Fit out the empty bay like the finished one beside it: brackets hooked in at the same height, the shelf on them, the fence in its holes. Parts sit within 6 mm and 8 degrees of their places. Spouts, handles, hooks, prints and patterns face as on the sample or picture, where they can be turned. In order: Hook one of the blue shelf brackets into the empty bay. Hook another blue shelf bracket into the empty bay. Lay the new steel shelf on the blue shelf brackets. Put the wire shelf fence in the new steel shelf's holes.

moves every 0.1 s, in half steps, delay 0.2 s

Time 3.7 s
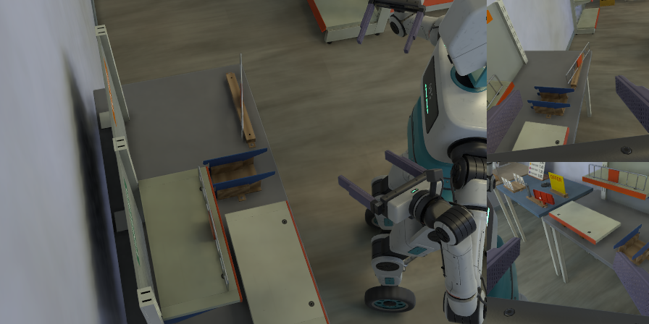C559 R605783524467541415414524545128e644826597 L578767412451545575584503554128e638804344

hold
B505500505
B517500518
B533501535
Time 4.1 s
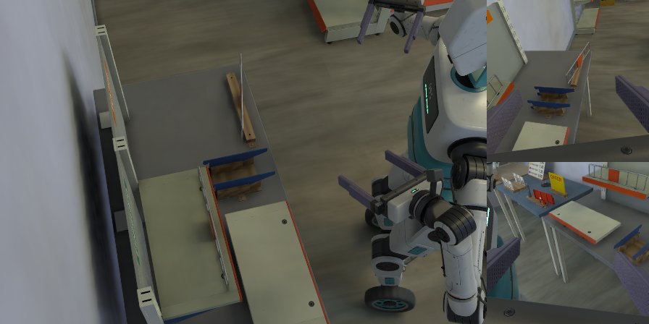C559 R605783524467541415414524545128e644826597 L578766412450545575584503554128e638804344

L493504498 B546502548
R493502498 B552503553
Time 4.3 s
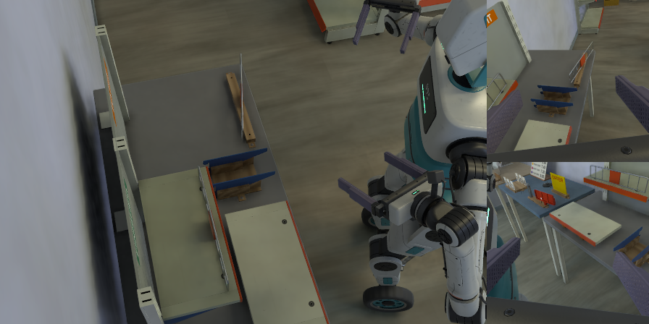C559 R596783521471541414412523541128e630826596 L575766408446544572581503559128e638804343

B551502551
B542501543
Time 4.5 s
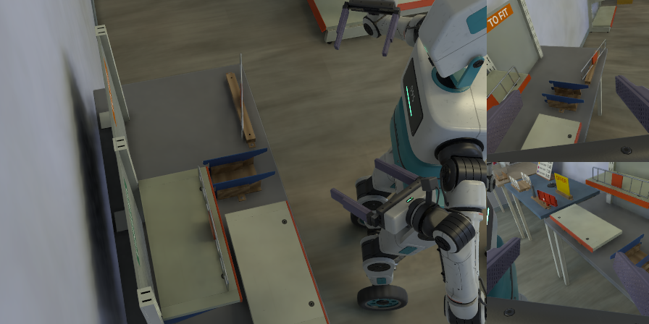C559 R585783517477541412409524535128e620826595 L570767403442545568577503563128e638804342

L502498501 B528501530
B511501513
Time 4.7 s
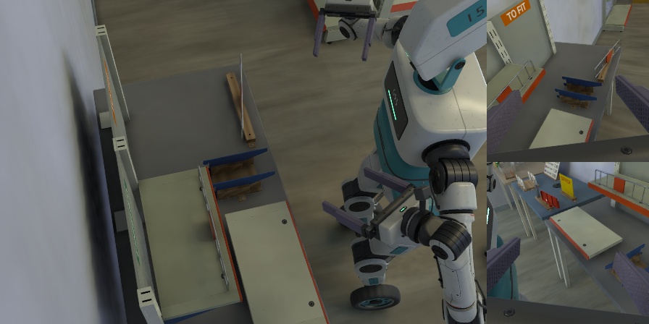C559 R568783510485541410407524527128e591826590 L564767395437545563571503570128e637805341

L504498501
L505498503
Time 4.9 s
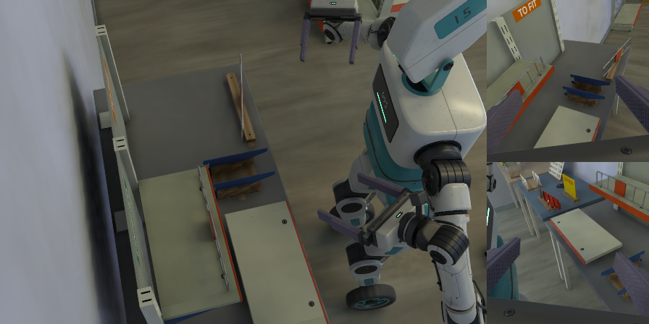C559 R563783508488541410406524524128e587826588 L562767393435545562570503572128e637804340

hold
hold
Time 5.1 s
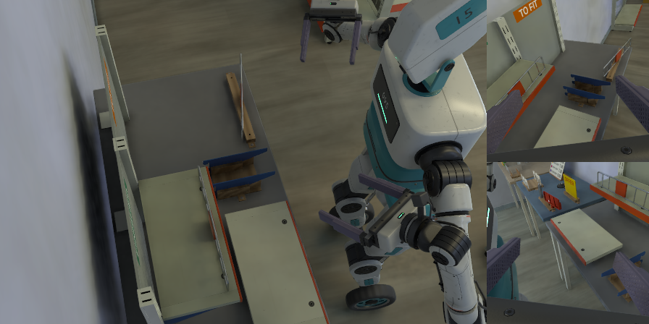C559 R565783508487541410406524524128e586826588 L564766393435544562570503571128e638804340

R500500500
hold
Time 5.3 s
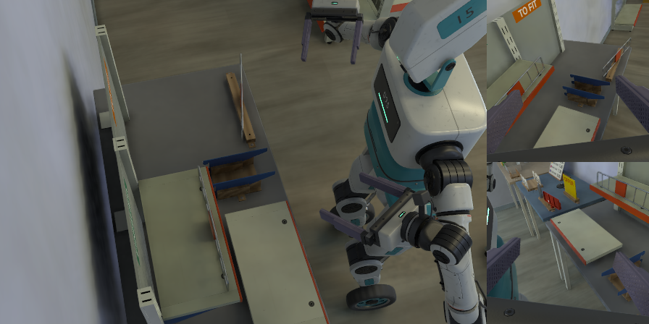C559 R565783508487541410406524525128e586826588 L563767393435545562570503572128e638804340

hold
hold
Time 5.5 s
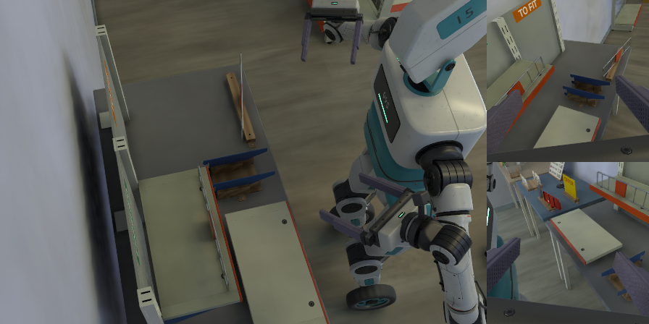C559 R565783508487541410406524525128e586826588 L564767393435545562570503571128e638804340

R484510502503504497500 L492506510506502499500
R464522505509510496500 L483512523516502496500
R442534508517518492500 L470518538523504492500
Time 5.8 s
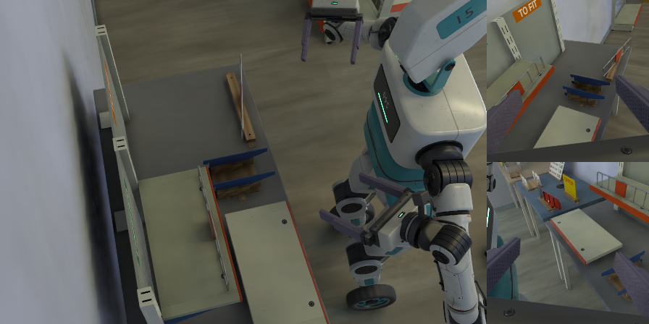C559 R565783508487542410406524525128e586826588 L563767394435544562570503571128e638805340

R428544509520522491460 L461524549529506491460
R418552510520526491460 L454528555534506489460
